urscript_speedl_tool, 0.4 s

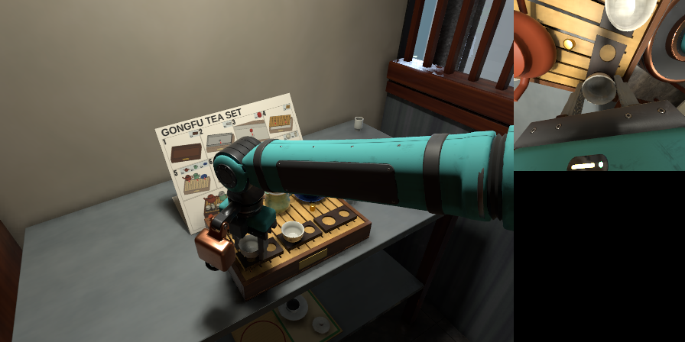R -46 535 475, 0 100 0, 85 0 -53, 52. Camera 1425, -3 57 82, 100 6 0

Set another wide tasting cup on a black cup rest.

speedl(in_tool([0.001, -0.001, 0.023, 0.00, 0.00, 0.00]), a=5)
rq_move(148)
